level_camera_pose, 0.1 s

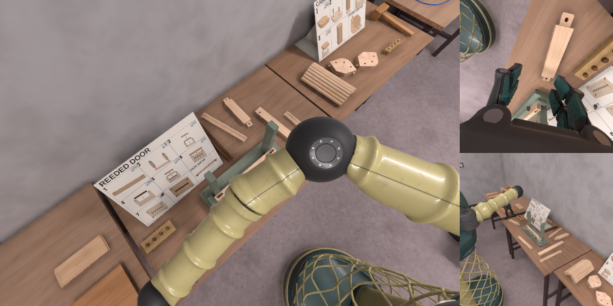R -150 800 -52, 14 95 27, -82 -4 57, 63. Base. Camera 952, -3 92 39, 100 3 0
R462700237514595527418496557063 B500500500

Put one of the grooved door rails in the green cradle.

R458709240518591536415496552062
